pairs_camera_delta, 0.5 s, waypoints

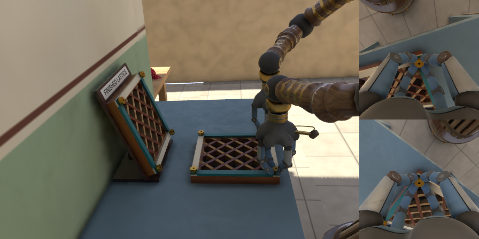R 362 43 1389, 10 90 42, -32 43 -85, 17, tips 0 -18 179, 19 -1 178, 1 19 179, -18 1 179. L 321 162 1143, 9 90 42, 33 37 -87, 17, tips 0 19 178, 18 -1 178, 0 -18 178, -19 0 178. Base. Camera 713, -9 -90 -42

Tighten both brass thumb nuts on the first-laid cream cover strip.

R: rotation rx=+1.9 ry=+17.5 rz=+8.3 grip=-15 thumb thumb_x=+0 thumb_y=+24 thumb_z=-15 index index_x=-32 index_y=+3 index_z=-22 middle middle_x=-4 middle_y=-33 middle_z=-23 ring ring_x=+33 ring_y=-5 ring_z=-23 | L: position x=+0 y=-1 z=-2 rotation rx=+1.8 ry=+18.1 rz=+8.3 grip=-15 thumb thumb_x=+0 thumb_y=-23 thumb_z=-15 index index_x=-32 index_y=+4 index_z=-22 middle middle_x=+3 middle_y=+32 middle_z=-22 ring ring_x=+33 ring_y=-2 ring_z=-23 | base forward=+1 left=+0 turn_left=+0.0
